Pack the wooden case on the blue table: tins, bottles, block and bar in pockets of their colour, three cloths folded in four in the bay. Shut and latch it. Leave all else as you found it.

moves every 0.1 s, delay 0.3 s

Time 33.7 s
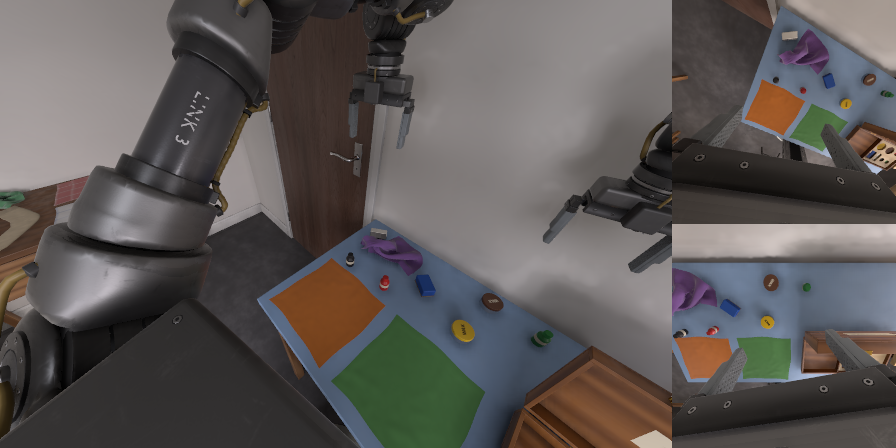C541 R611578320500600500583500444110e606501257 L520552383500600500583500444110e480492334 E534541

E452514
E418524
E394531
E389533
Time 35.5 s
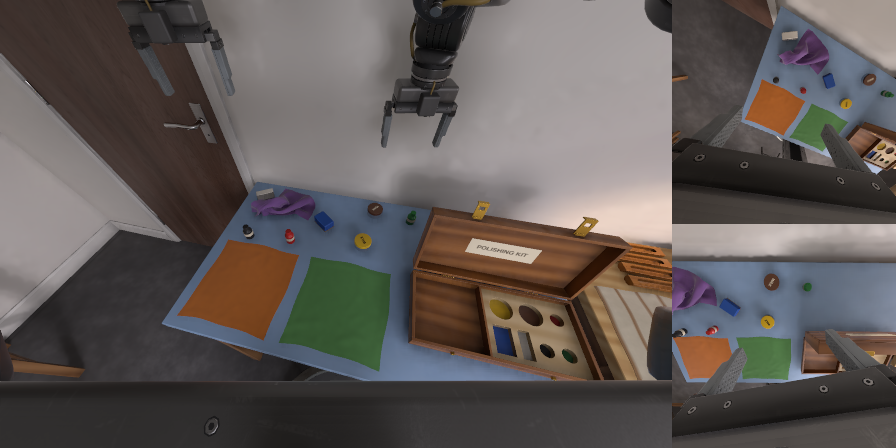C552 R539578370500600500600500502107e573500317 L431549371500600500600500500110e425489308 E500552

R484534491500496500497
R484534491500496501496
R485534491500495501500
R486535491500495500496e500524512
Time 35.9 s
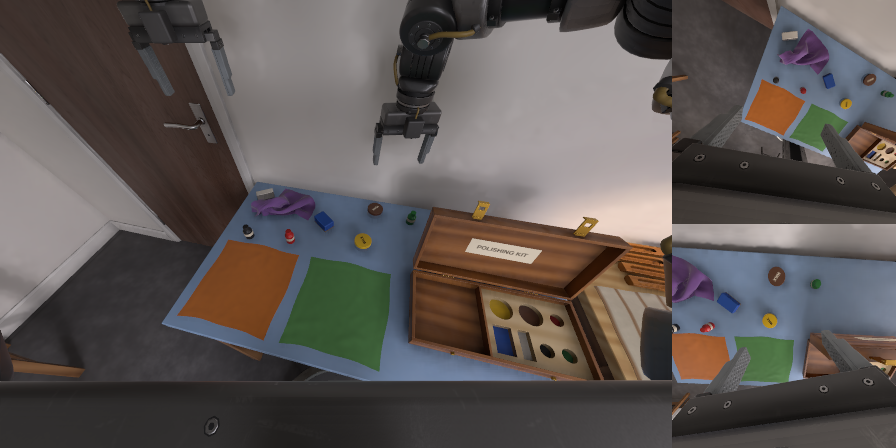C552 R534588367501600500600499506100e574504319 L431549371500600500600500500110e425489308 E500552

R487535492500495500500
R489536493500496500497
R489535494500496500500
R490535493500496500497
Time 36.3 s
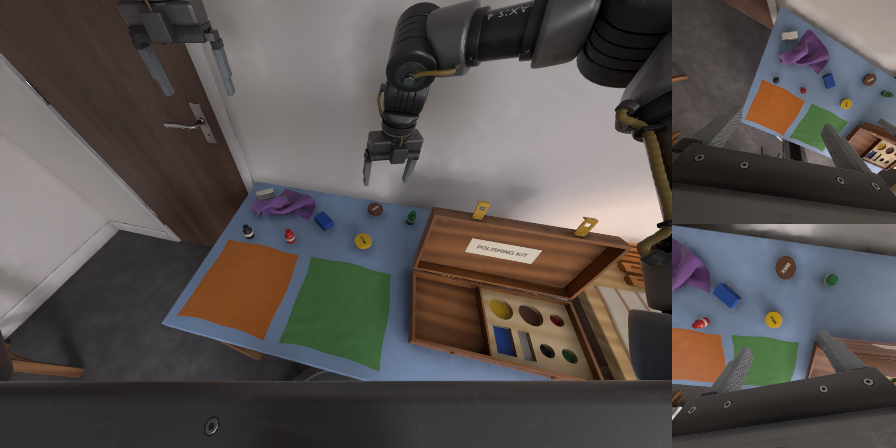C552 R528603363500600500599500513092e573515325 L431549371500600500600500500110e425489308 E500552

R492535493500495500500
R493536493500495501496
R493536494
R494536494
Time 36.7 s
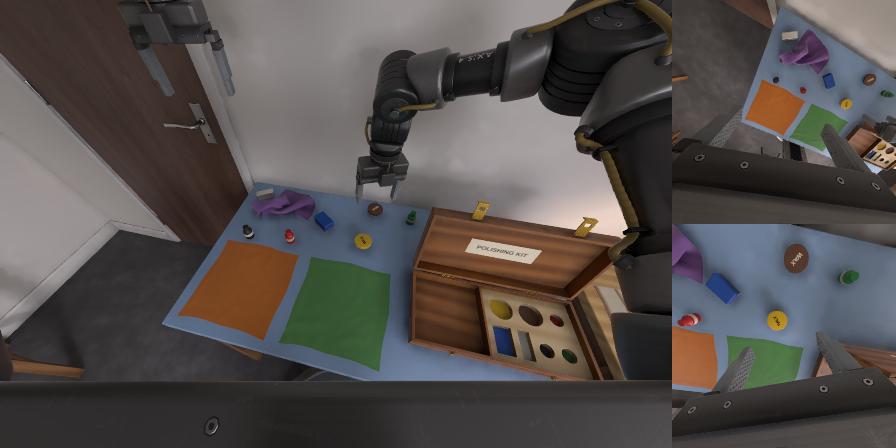C552 R524615361500600500598500518086e571522328 L431549371500600500600500500110e425489308 E500552

R494537495501499500500
R495537495501499500495e496536507
R496537495
R497538496500501500500
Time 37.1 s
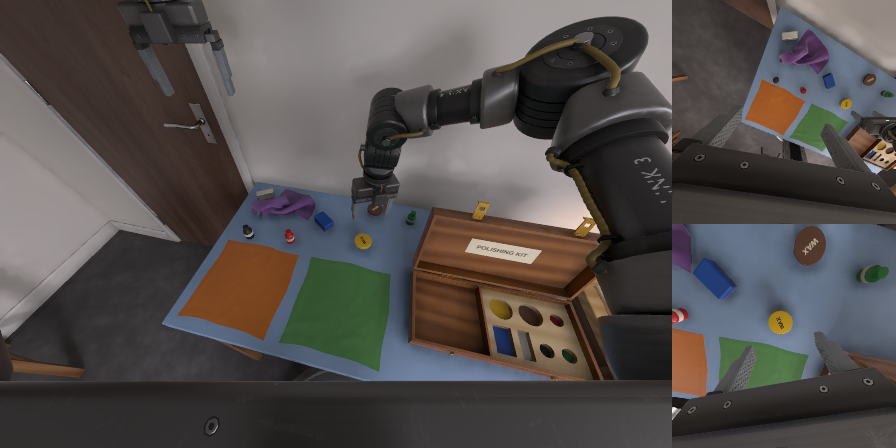C552 R521630358500600500597500522082e569534331 L431549371500600500600500500110e425489308 E500552

R499538498
R499537500500500500500
R500533500
R500527499500500500497
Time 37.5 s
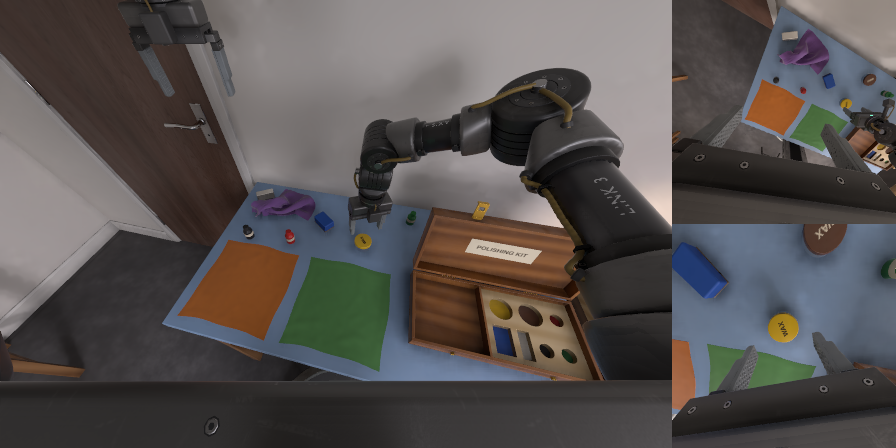C552 R520645357500600500597500522077e568547333 L431549371500600500600500500110e425489308 E500552

R500519500
R500514500
R500507500
R500503499
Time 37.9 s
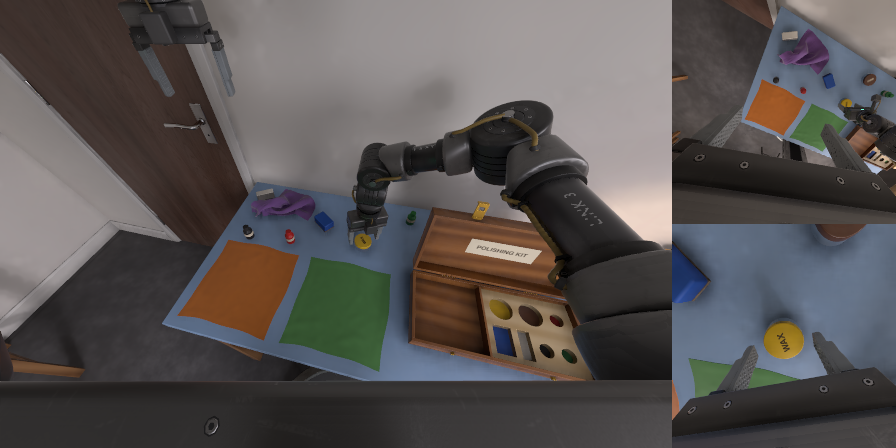C552 R520656357500600500597500523075e566554333 L431549371500600500600500500110e425489308 E500552

hold
R500500500500500500495
hold
hold
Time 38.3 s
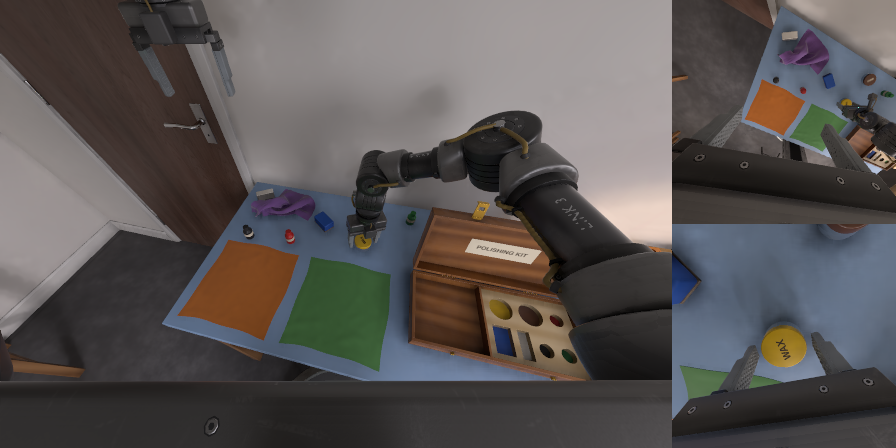C552 R520659357500600500597500522074e566557333 L431549371500600500600500500110e425489308 E500552

R500500500500500500495
hold
R500500500500500500495
hold
R500500499500500500495
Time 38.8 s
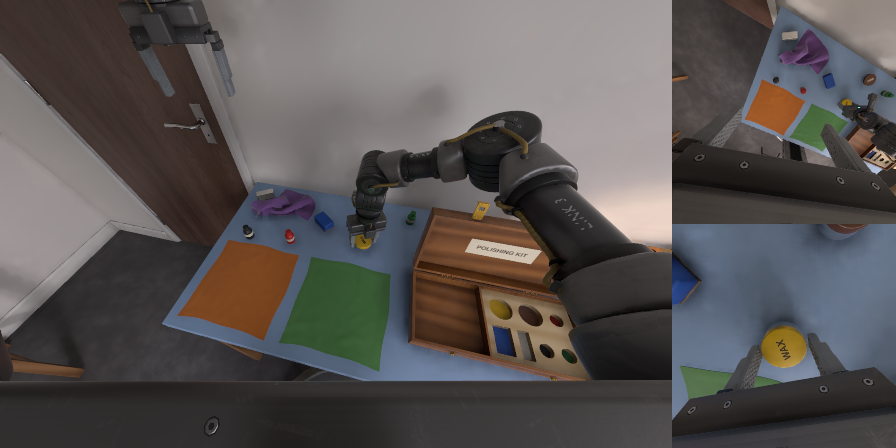C552 R520659357500600500597500522064e566557333 L431549371500600500600500500110e425489308 E500552

hold
R500499500500500500495
hold
hold
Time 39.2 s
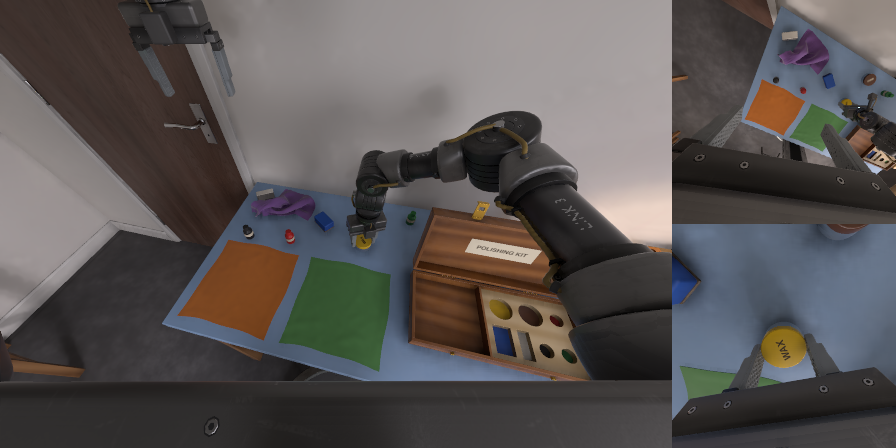C552 R520660357500600500597500522056e566557333 L431549371500600500600500500110e425489308 E500552

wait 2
R500492498500499500500e501491500
R500484497e502484501
R500474493500498500500
R501470490500498500500
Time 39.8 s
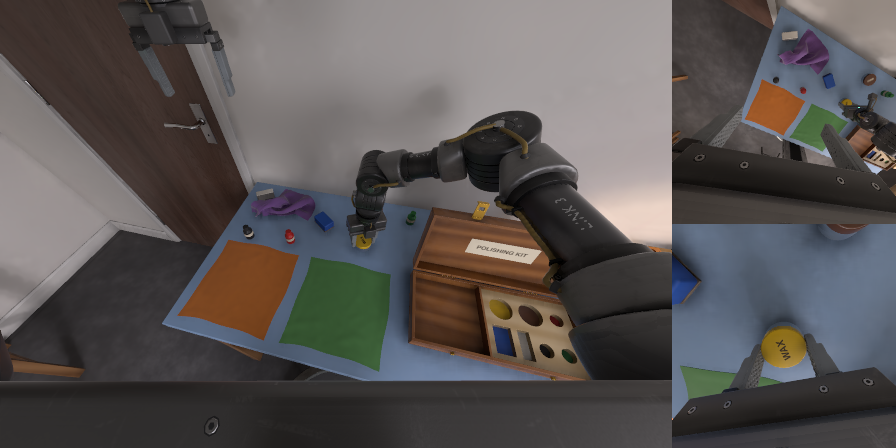C552 R520659357500600500597500522056e566556333 L431549371500600500600500500110e425489308 E500552

R501474484500494500500
R502481479500492500500
R504487471500489500500
R507489464500488500500
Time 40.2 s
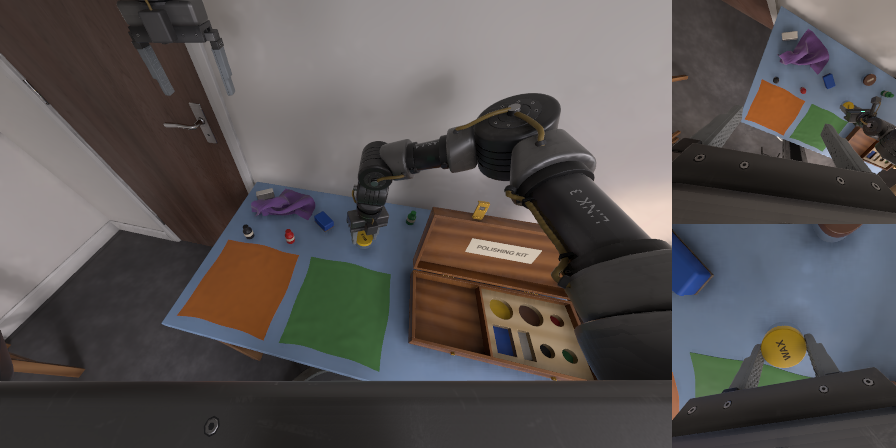C552 R520651355500600500597500525056e568549333 L431549371500600500600500500110e426489308 E500552

R510491458500486500500e515488497
R513493456499486500500e515490497
R515495458499487500500e514492497
R516497461499488500500
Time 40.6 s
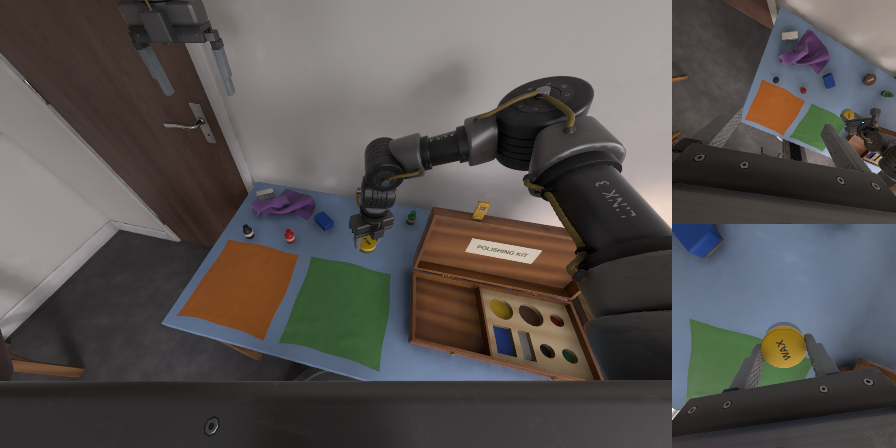C552 R522644343500600501592500539056e574543332 L431549371500600500600500500110e426489308 E500552

R519499466500491500500
R523500470500494500500
R528500473
R532500475499498500500
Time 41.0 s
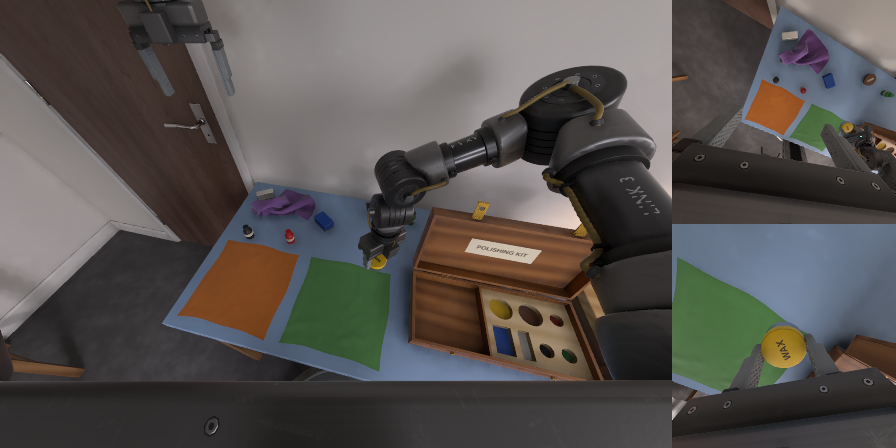C552 R526643329500600500585500553056e578541332 L431549371500600500600500500110e425489308 E500552

R536499478
R537499482e534499488
R538500487500502499500e535497487
R538500490500504499500e535498485
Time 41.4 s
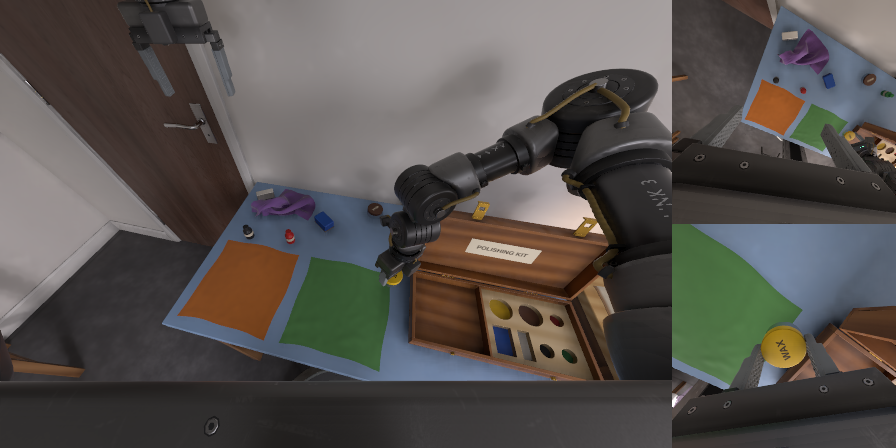C552 R538643317499600500582500558056e591542329 L431549371500600500600500500110e425489308 E500552

R538500493500507500500e540499481
R538500493500508500500
R539500493500508500500
R540499493500508500500
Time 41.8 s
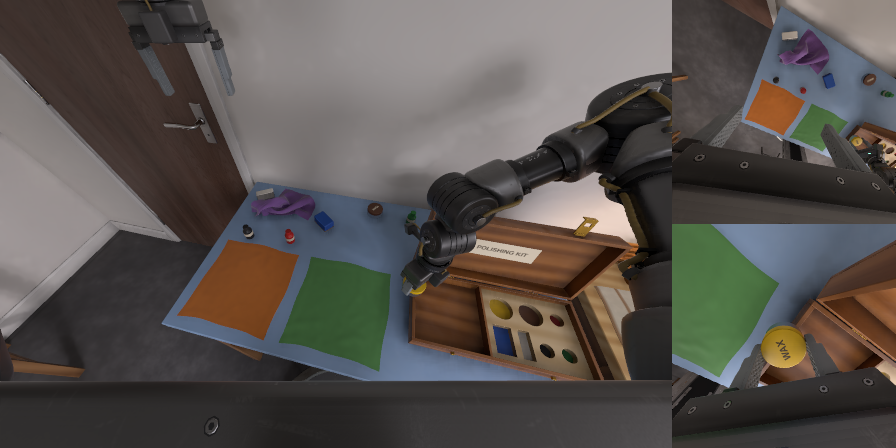C552 R551643313500600500583500556056e601541325 L431549371500600500600500500110e425489308 E500552

R540500493500509500500e547509466
R539500493500511499500e544512465
R539501493500513499500e541510463
R540501492500515499500e538505460
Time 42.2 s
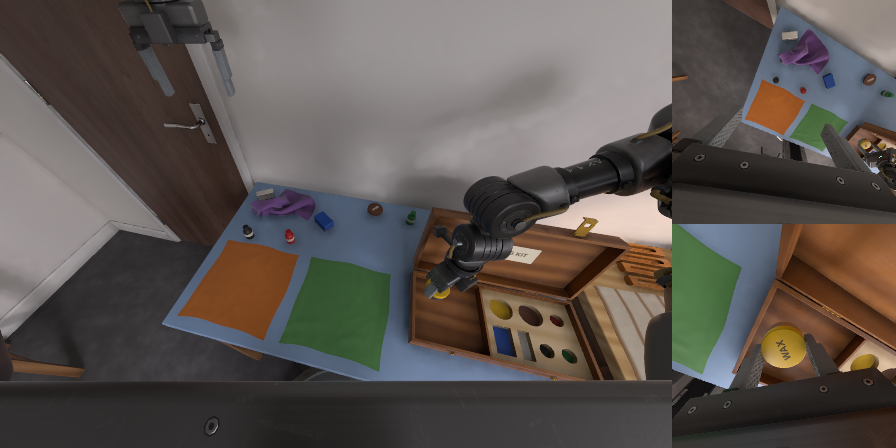C552 R567643310499600500589500546056e622543312 L431549371500600500600500500110e425489308 E500552

R540502492500516500500e536503458
R539502492500516500500
R539503492500516500500
R538505492500516500500
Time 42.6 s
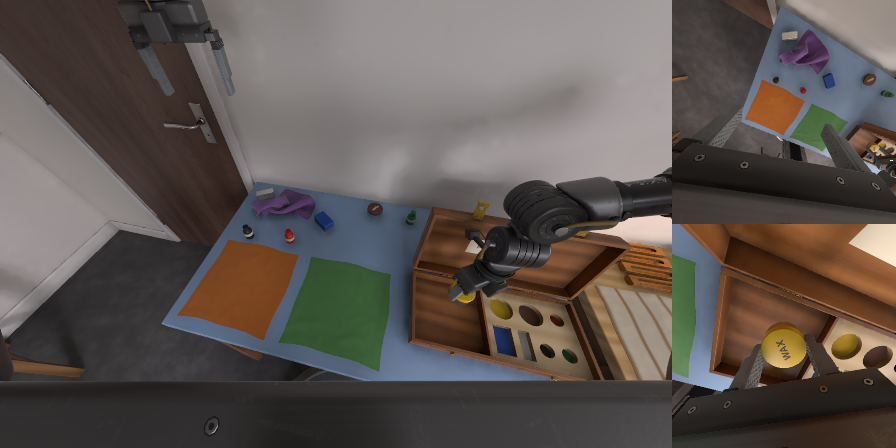C552 R583643307500600500595500530056e637545297 L431549371500600500600500500110e425489308 E500552

R537508493500516500500e524516456
R534511494500515499500e519515462
R529514495500512499500e513512472
R523515497500509499500
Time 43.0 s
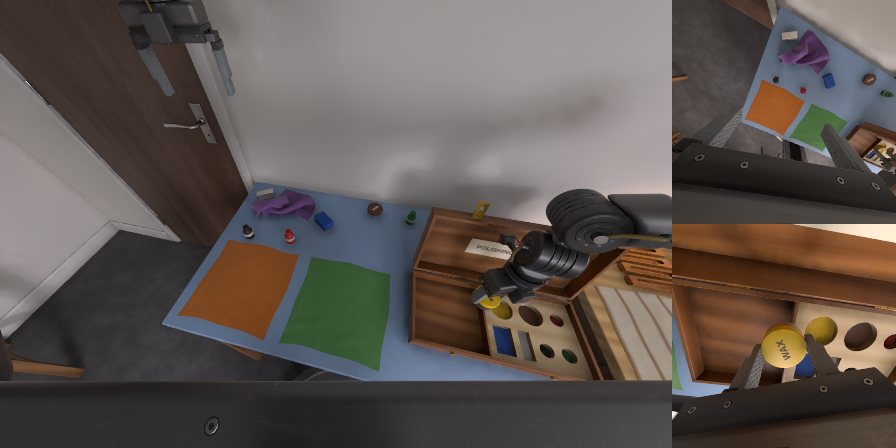C552 R597645304499600500600501509056e648549280 L431549371500600500600500500110e425489308 E500552

R516514498500506500500
R511511499500504500500
R506506500
hold
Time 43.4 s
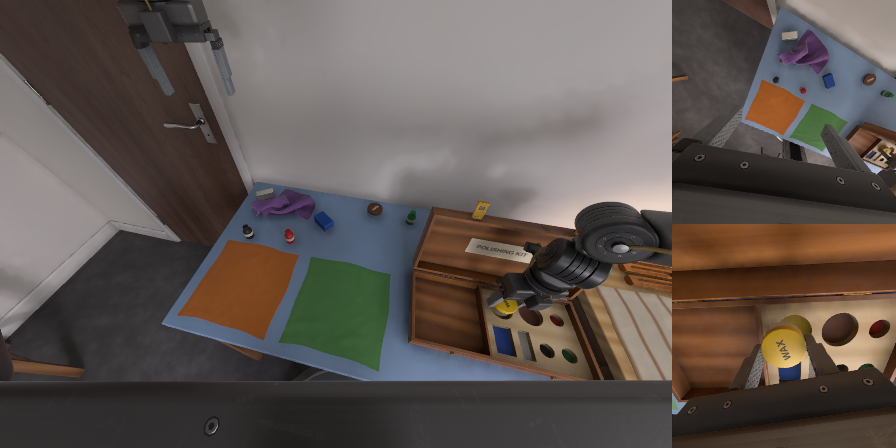C552 R607649303500600500600500495056e651552273 L431548371500600500600500500110e425489308 E500552

hold
hold
hold
hold
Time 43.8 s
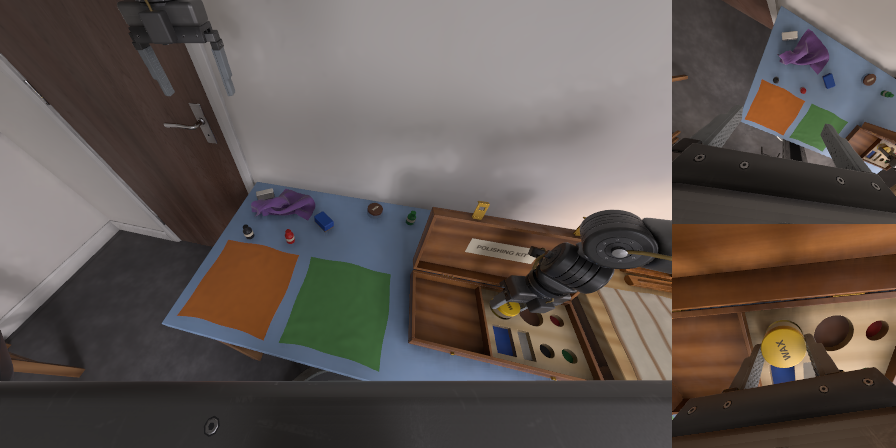C552 R610653302500600500600500491056e652553270 L431549371500600500600500500110e425489308 E500552

R499501500
R499503500
R499505500
R500505500
R500505500
R500505499
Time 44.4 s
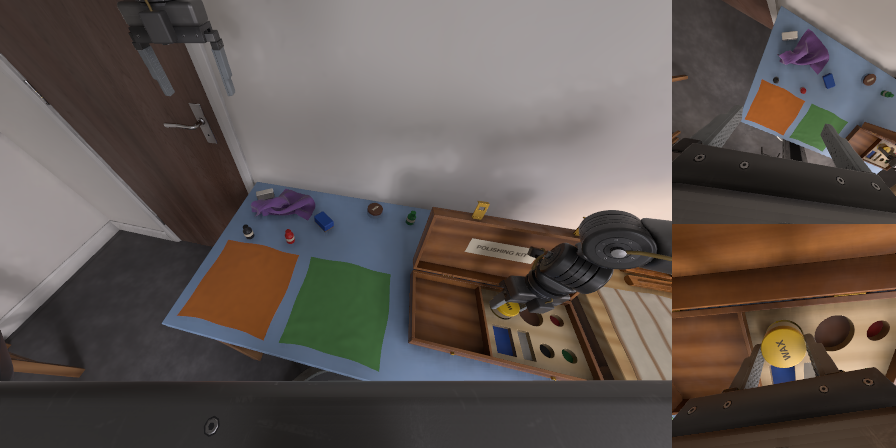C552 R610653302500600500600500491056e652554271 L431549371500600500600500500110e425489308 E500552

R500505499e501506498
R500504499
R500503500
hold
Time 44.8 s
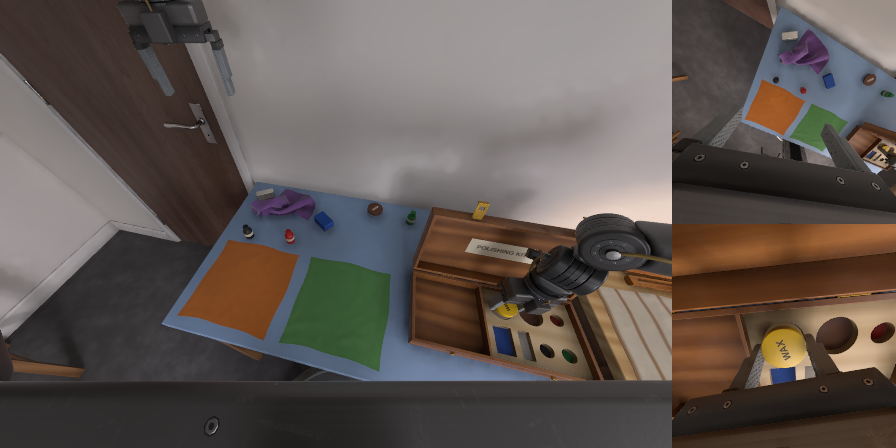C552 R610655302500600500600500491056e652554271 L431549371500600500600500500110e425489308 E500552

hold
hold
hold
R500501500500501500510
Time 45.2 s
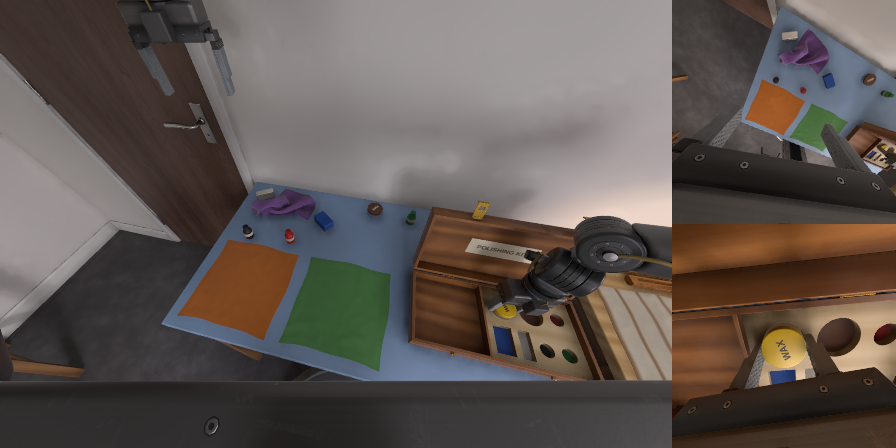C552 R610656302500600500600500491056e652556271 L431548371500600500600500500110e425489308 E500552

hold
hold
hold
hold
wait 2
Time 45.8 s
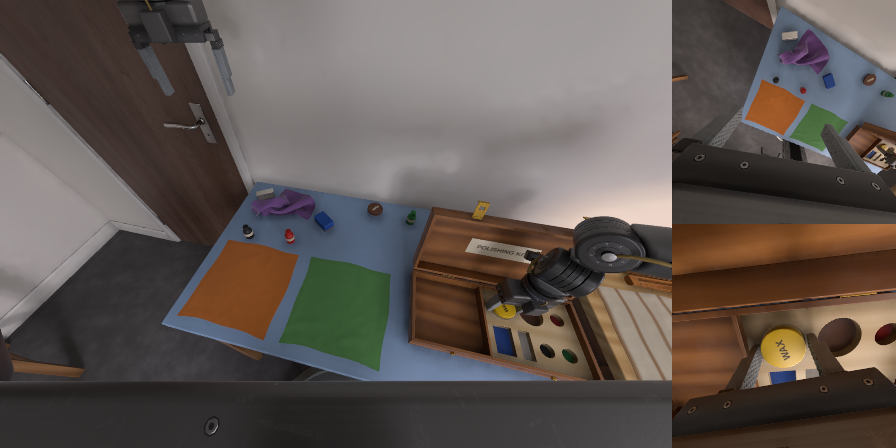C552 R610657302500600500600500491066e652556271 L431549371500600500600500500110e425489308 E500552

hold
R499490500500499500500
R499480500500497500500
R498473500500495500500
R496473500500493500503
R488479501500490500500
R479486504500486500500
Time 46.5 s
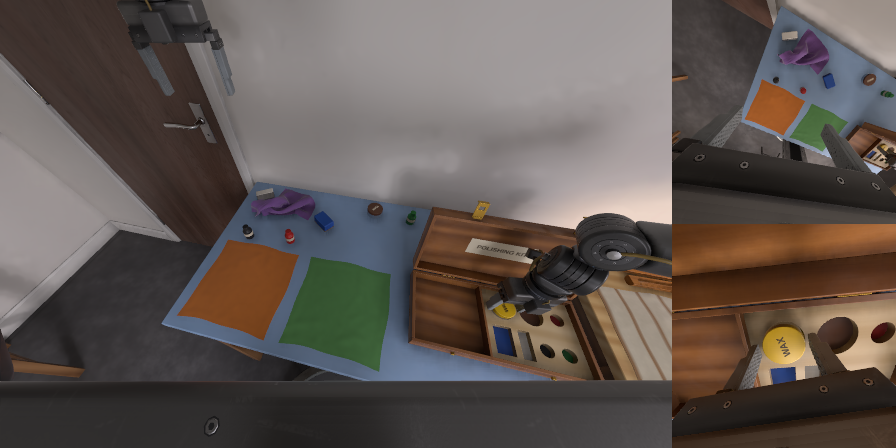C552 R610652302500600500600500493066e652554269 L431549371500600500600500500110e425489308 E500552

R466492506500483500500
R456493509500482500505
R448495510500483500500e469493559
R445496511500483500500
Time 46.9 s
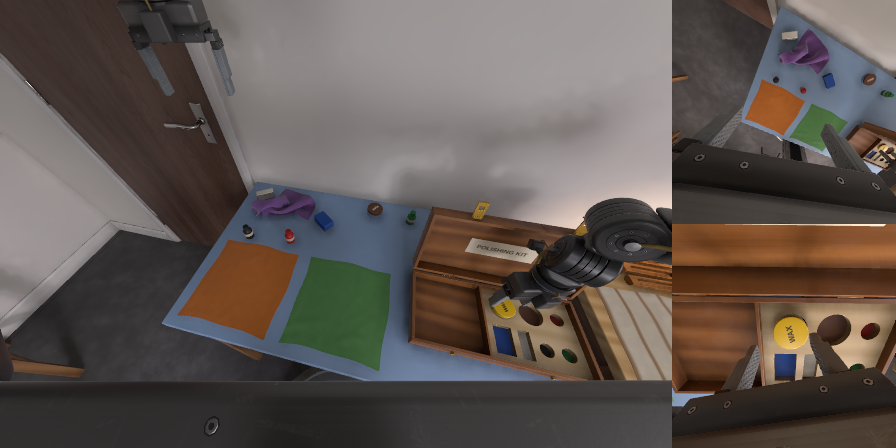C552 R604645303500600500600500507069e650552275 L431548371500600500600500500110e425489308 E500552

R444497510500483500500
R445498509500483500500
R449499509500486500500
R452500508500488500503
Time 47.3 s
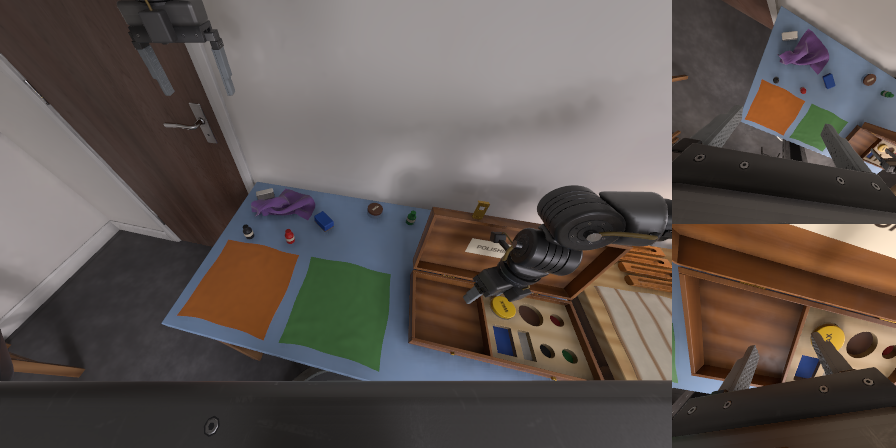C552 R585643307500600500595500530074e637550298 L431549371500600500600500500110e425489308 E500552

R454500508500490501500e453499537
R454500507500490501500e451496534
R455500508500491501500e452497529
R455500508500491500500e453501526
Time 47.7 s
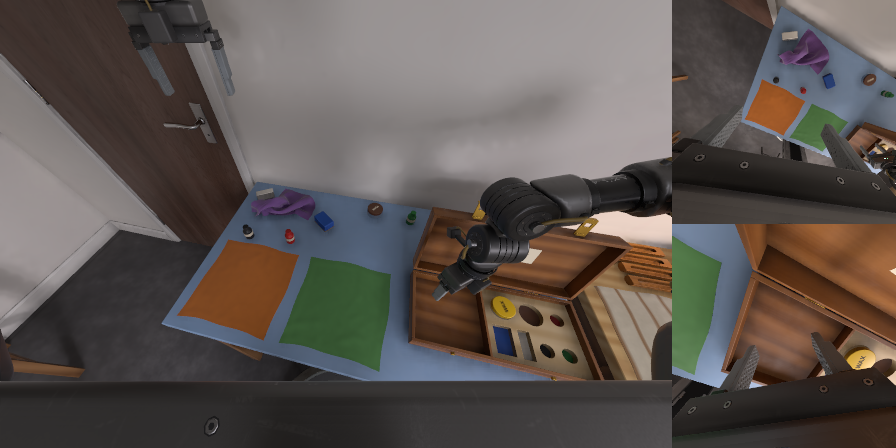C552 R566643310501600500588499547076e618550315 L431549371500600500600500500110e425489308 E500552

R456499511e455501522 Le502501500
R457497515e455499518
R457496521500501500500e457497515
R458496525500502500500e461497512
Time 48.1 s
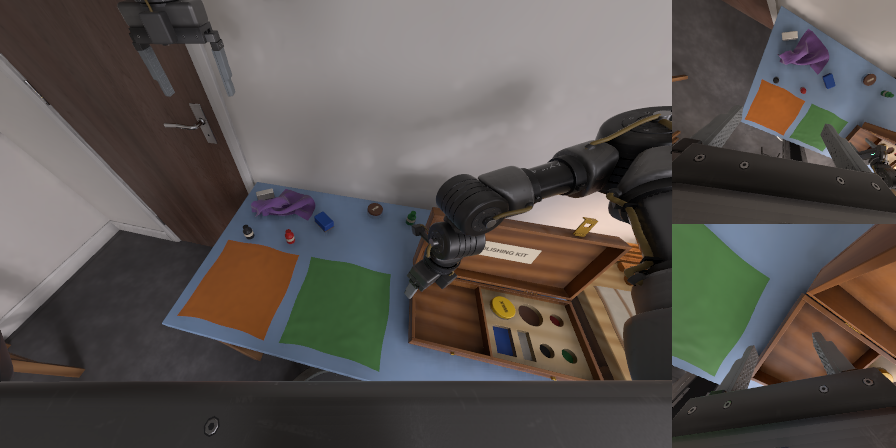C552 R551643313500600500583500556077e605549324 L431549371500600500600500500110e426489308 E500552

R463494530500503501500e467494508
R469494532500503501500
R478495535501505501500
R484496537502508501500
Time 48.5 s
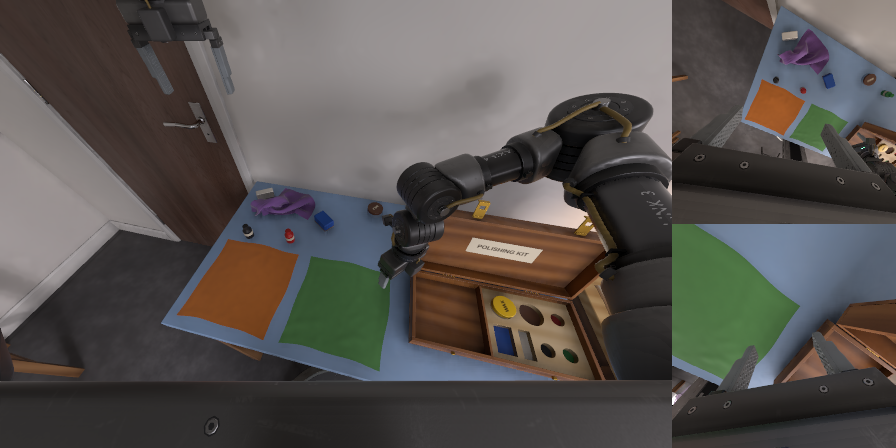C552 R534641320501600500582499557077e588548330 L431548371500600500600500500110e426488308 E500552

R489495542502510501500
R491495545502510501500
R494495549502510501500
R496497549503510501500e489498502
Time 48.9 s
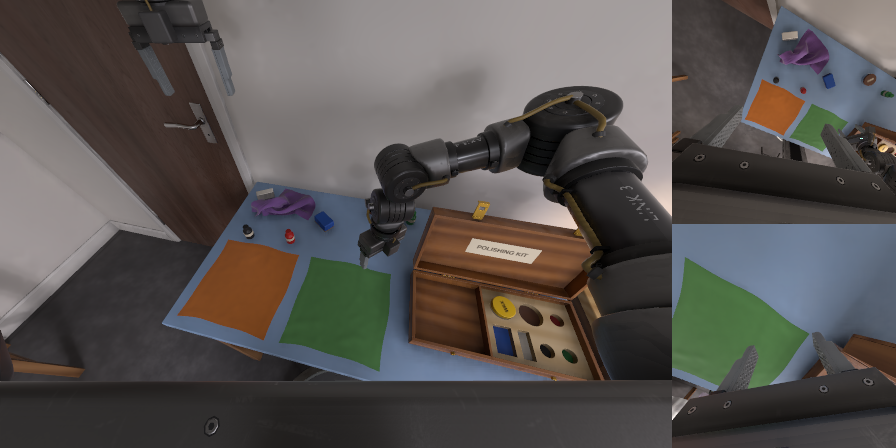C552 R524640335500600501587500550077e579547332 L431549371500600500600500500110e425489308 E500552

R500498549503511501500e490498501 Le500500500
R504499548503511501500e490499501
R509502548504510501500e493503501
R515503551505510501500
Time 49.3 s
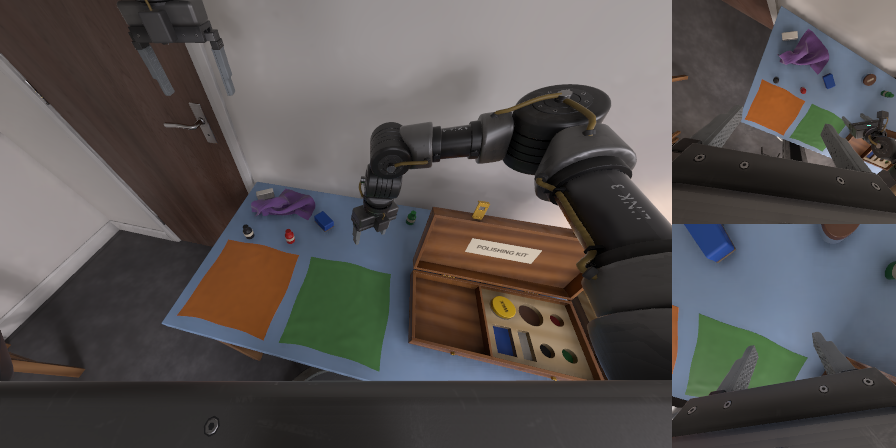C552 R522638351499600503592500539077e577547332 L431549371500600500600500500110e425489308 E500552

R520508550505510501500
R521511548504510501500
R520513544504510500500
R517515539505510500500
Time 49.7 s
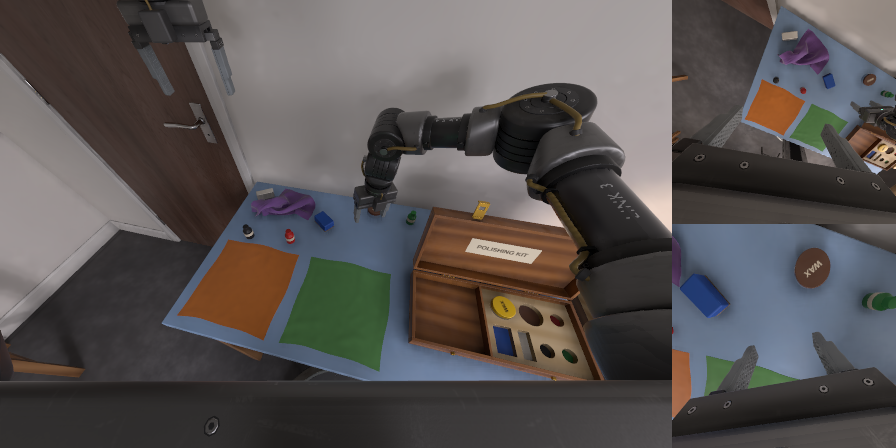C552 R525639372498600508597500524077e572548333 L431549371500600500600500500110e425489308 E500552

R511520529504508500500
R507525521503506500500
R503530513
R501531508
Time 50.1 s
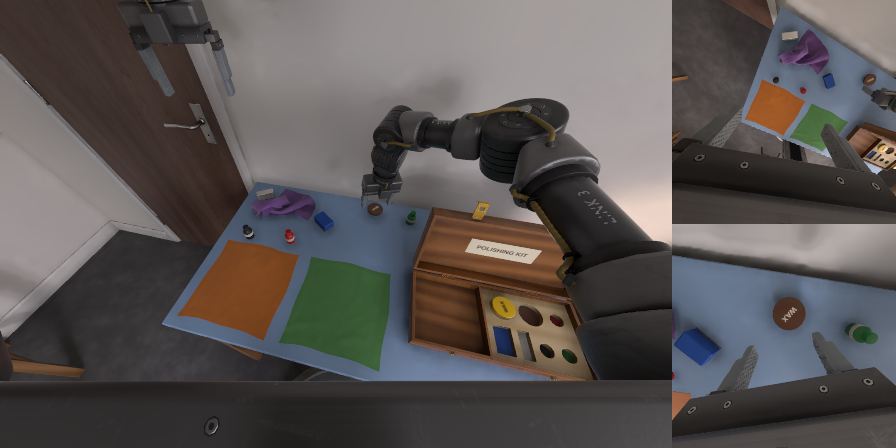C552 R532643386498599512599500513077e569552333 L431549371500600500600500500110e425489308 E500552

R500527504
R500520502
R500511501
R500505500
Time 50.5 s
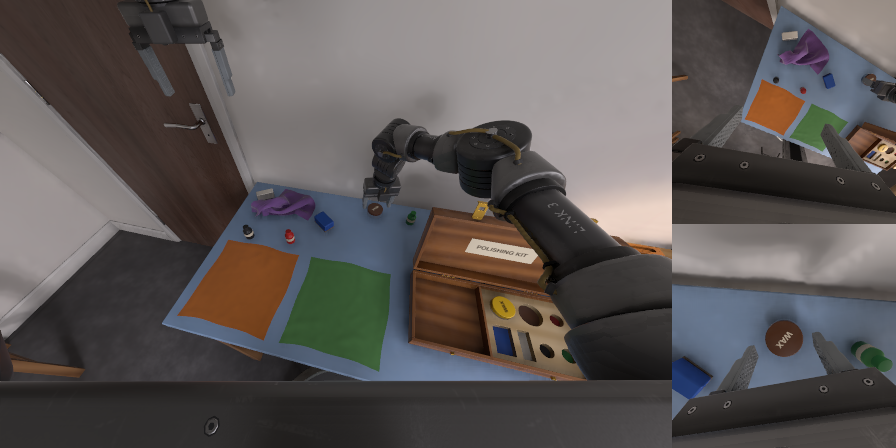C552 R534655393499599514600500508077e562563333 L431549371500600500600500500110e425489308 E500552

hold
R500500500500500500495
hold
hold
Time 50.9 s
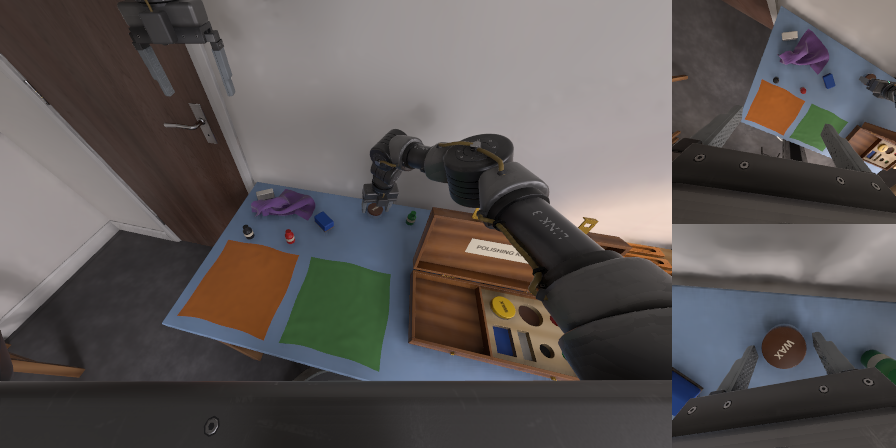C552 R534659393499599515600500508077e560566333 L431549371500600500600500500110e425489308 E500552

R500499499500500500495
hold
R501500500500500500495
hold
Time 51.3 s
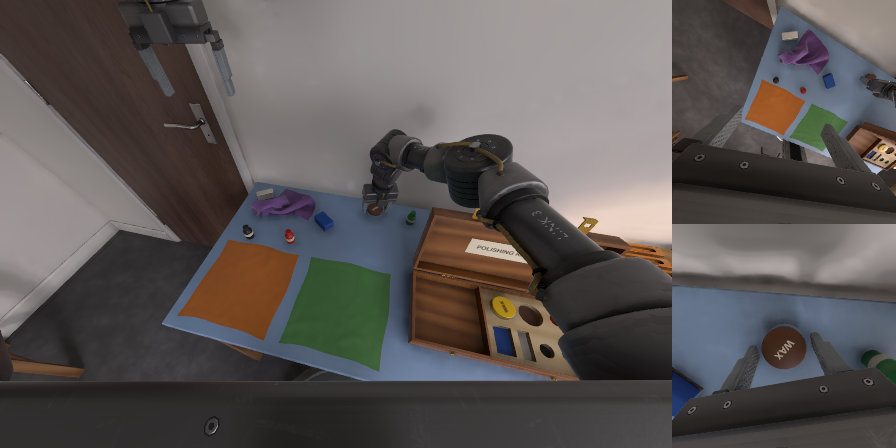C552 R534659393499599515600500508072e560566333 L431549371500600500600500500110e425489308 E500552

R500500500500500500495
hold
R500499500500500500495
hold
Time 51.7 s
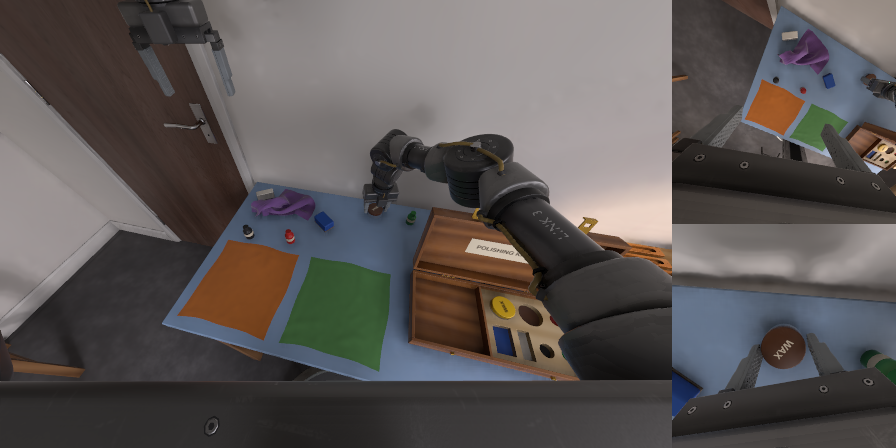C552 R534659393499599515600500508062e560566333 L431549371500600500600500500110e425489308 E500552

R500500500500500500495
hold
hold
R499492497e507489501
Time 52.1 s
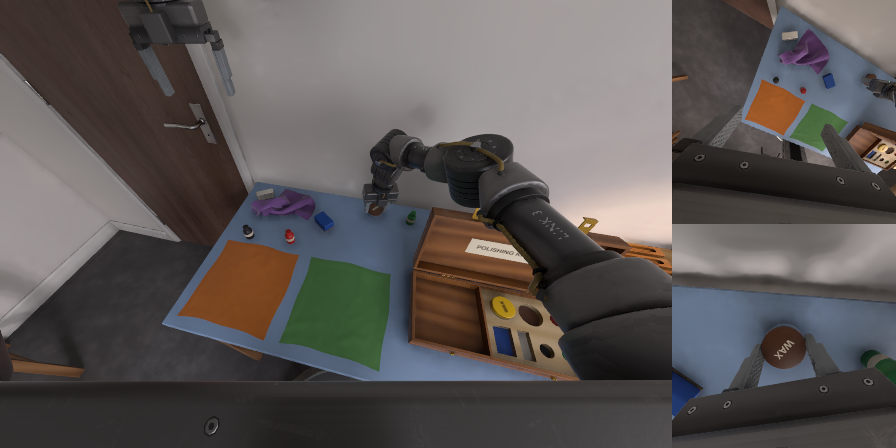C552 R534659393499599515600500508056e560566333 L431549371500600500600500500110e425489308 E500552

R498483494
R498473490
R496469485
R493472478499497500500
R489477472498493500500
R485483466497490500500
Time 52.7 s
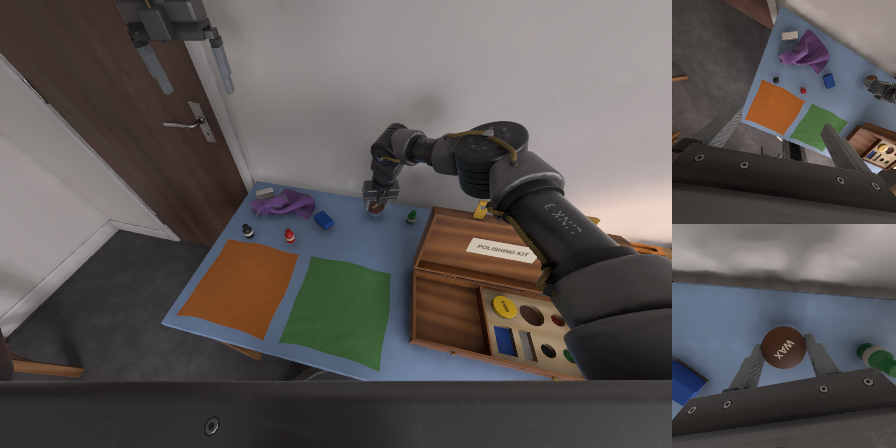C552 R533651391499599515600500508056e566557333 L431548371500600500600500500110e426488307 E500552

R483485461497490500500
R482488456497490499500e509487499
R483490454497489499500e507488499
R485493454496489499500e504490499
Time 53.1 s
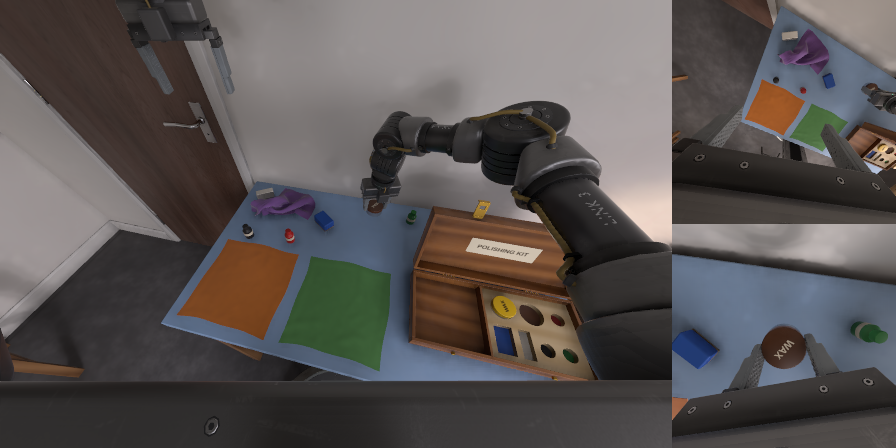C552 R528643380498599513599500517056e573551333 L431548371500600500600500500110e426488308 E500552

R490497454496489499500
R495499454496489499500
R499500453497489499500
R503502451496489499500
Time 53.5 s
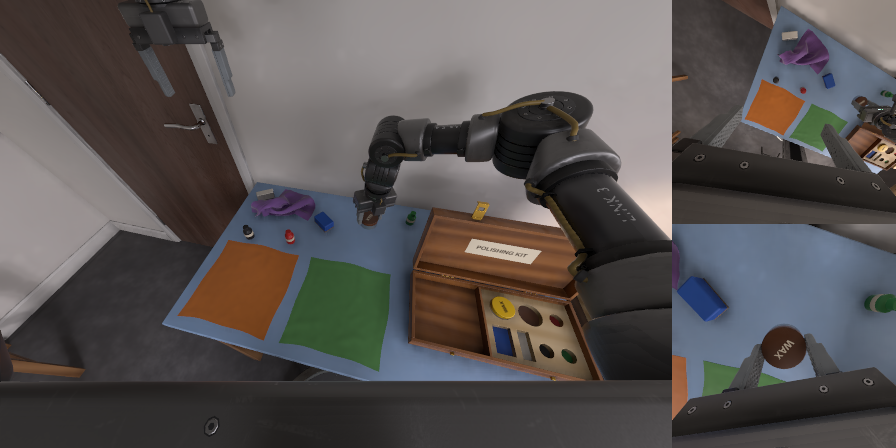C552 R523640363498600509595499530056e575548333 L431549371500600500600500500110e426489308 E500552

R506503451496489499500e509500498
R509502453496489499500e510499498
R512502456497490498500e508500498
R515501460497491499500e511500498 Le497498500
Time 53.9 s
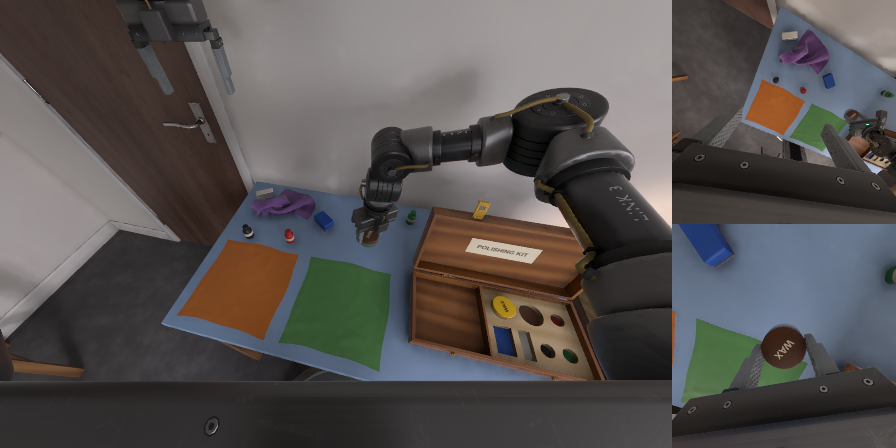C552 R522640347498600505591499542056e578548332 L431548371500600500600500500110e426489308 E500552

R519501463498493499500
R525499467
R531501467499497499500
R537500471e529491491
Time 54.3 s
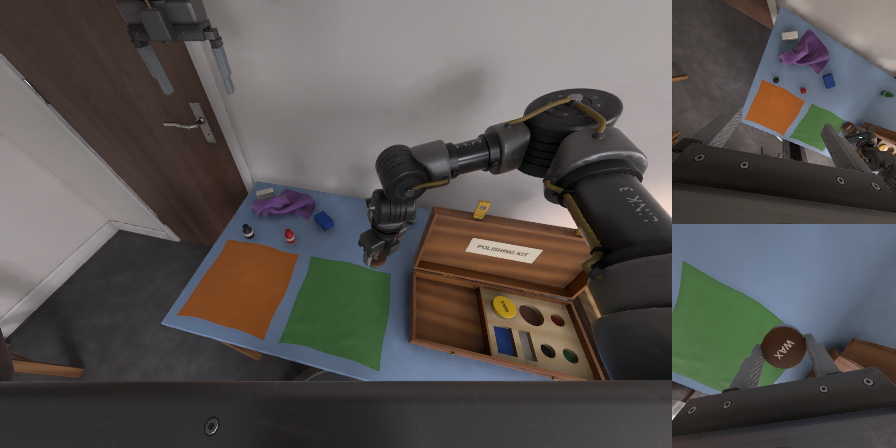C552 R527641329499600501584500555056e584547331 L431548371500600500600500500110e426488308 E500552

R540500474e532486489
R541499481500502500500e537488486
R541499485500504500500
R542499490500507500500
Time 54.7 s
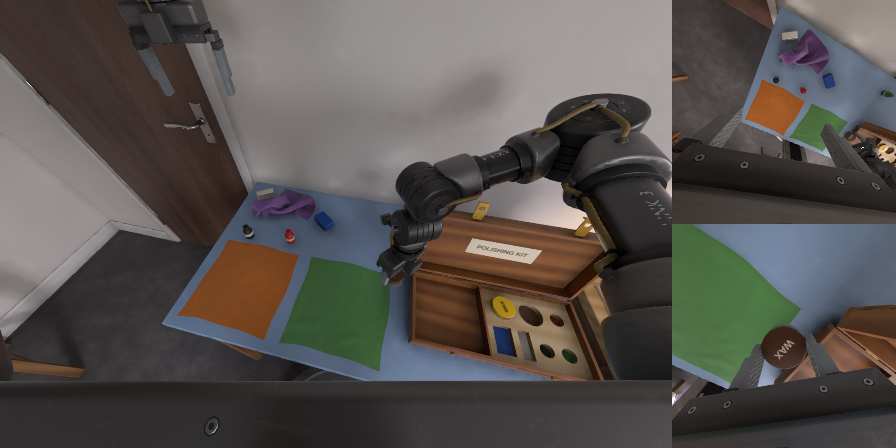C552 R539642317500600500581500558056e594545328 L431549371500600500600500500110e425489308 E500552

R543499492500509500500
R544498493500510500500
R544497492500510500500
R545497492500509500500
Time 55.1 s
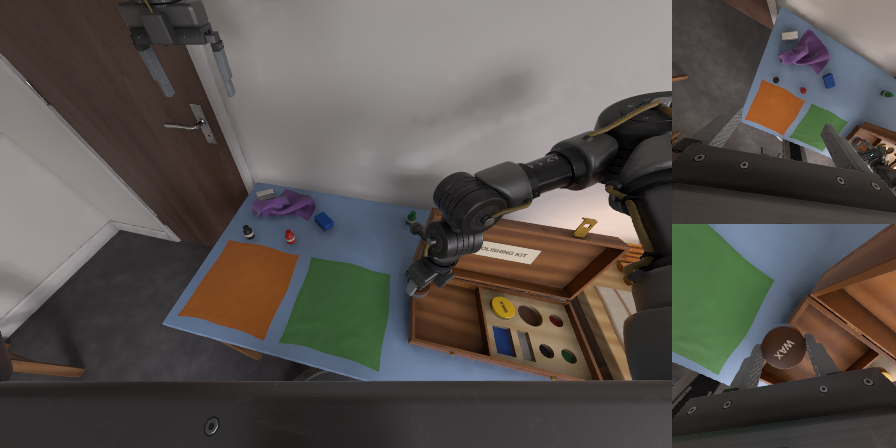C552 R553642312500600500584500554056e606545323 L431549371500600500600500500110e425489308 E500552

R545498492500510499500
R544499492501511500500
R544500492502513500500e538502454
R544500491503514500500e538504449
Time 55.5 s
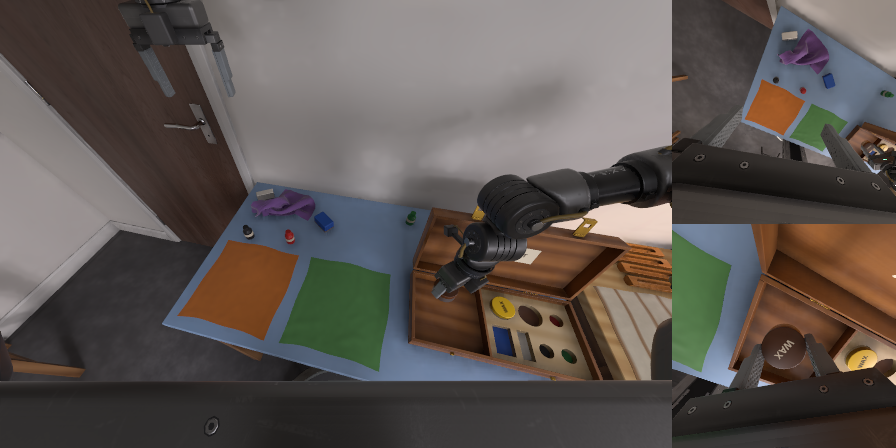C552 R572641309499600500591500542056e629546306 L431549371500600500600500500110e425489308 E500552

R544500491503515500500e535507446
R545500491503515500500
R545500491504515500500
R544501491504515500500
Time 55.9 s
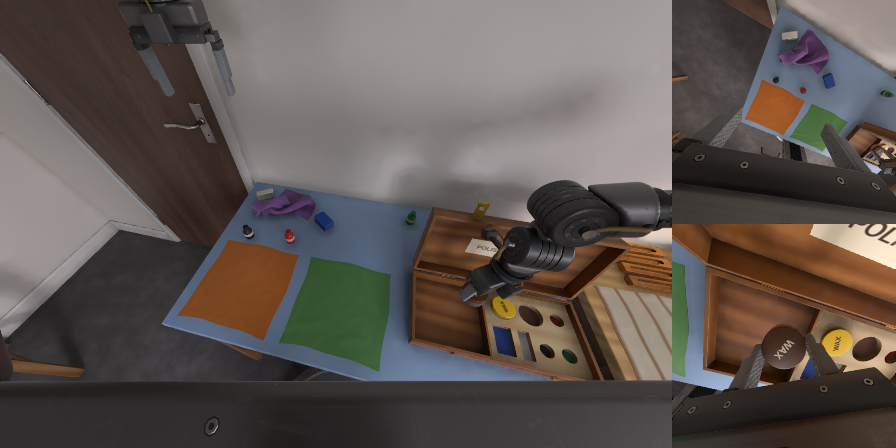C552 R589640306500600503597500526056e644547287 L431548371500600500600500500110e426489308 E500552

R543501491504515500500
R543502492504515500500
R543503492504515500500
R543508493504514500500
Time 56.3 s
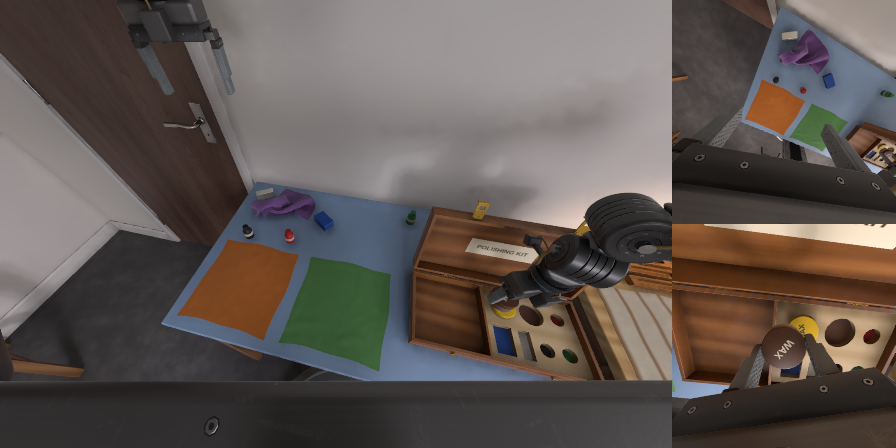C552 R606640302500600508600500506056e654551264 L431548371500600500600500500110e426489308 E500552

R541513494504513499500
R529519496503509499500
R515521498502506499500
R504520500
